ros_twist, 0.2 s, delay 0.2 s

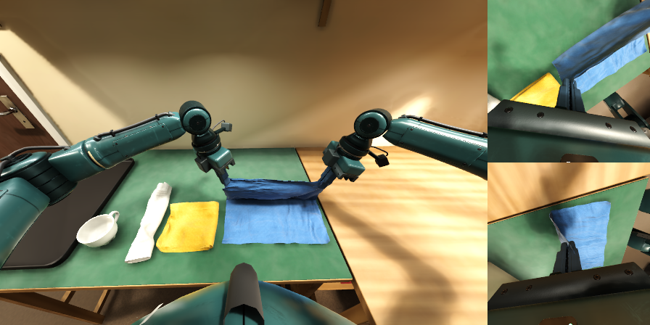R 465 -239 934, 1 26 -97, -100 0 -1, 2. L 465 57 948, 2 -24 -97, -70 -69 16, 2. Base. Head 0 40. Camera 114 0 1311, 77 0 -64, 0 -100 0

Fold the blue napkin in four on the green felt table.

right_twist: {linear: {x: -0.086, y: 0.001, z: -0.049}, angular: {x: 0.00, y: -0.18, z: -0.05}}
right_gripper: {position: 0.004}
left_twist: {linear: {x: -0.091, y: 0.000, z: -0.055}, angular: {x: 0.04, y: -0.21, z: -0.16}}
left_gripper: {position: 0.000}
cmd_vel: {linear: {x: 0.000, y: 0.000}, angular: {z: 0.00}}
head: {pan: 0.00, tilt: 0.00}
